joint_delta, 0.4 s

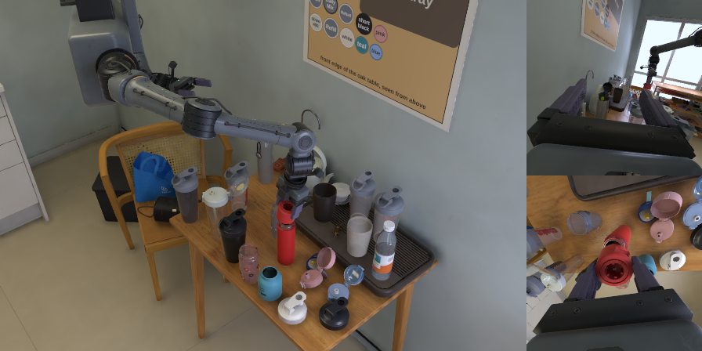R joints 91 55 -114 57 -76 25 -115, 501 -515 260, -11 19 -98, 45 -87 -22, 60. L joints 10 72 -88 131 51 23 -148, 313 148 355, 70 -69 18, -71 -71 0, 94. Torso joints 541. Base. Camera 170 -1763 1410, 16 77 -62, 98 -21 -2

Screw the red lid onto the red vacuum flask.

R483456457441535554495490 L501503500504499499500500 T497 B500500500
